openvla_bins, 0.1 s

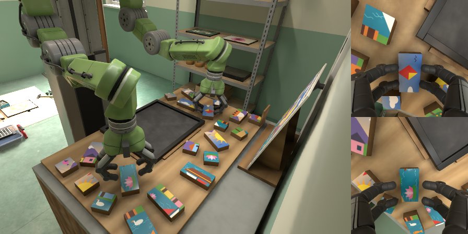R -124 145 542, -5 83 55, 96 -12 27, 48, tips 18 -32 131, 18 32 130, -18 32 130, -18 -32 130. L 137 -23 864, -5 83 55, -99 -13 11, 41, tips 18 29 131, 18 -28 131, -18 -28 131, -18 28 131. Base. Camera 1323, 5 -83 -55

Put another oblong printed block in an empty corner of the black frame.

128 128 128 128 128 128 98 128 128 128 128 128 128 128 128 128 128 128 128 128 128 128 128 128 128 48 128 131 127 128 127 127 128 127 127 128 129 127 128 128 128
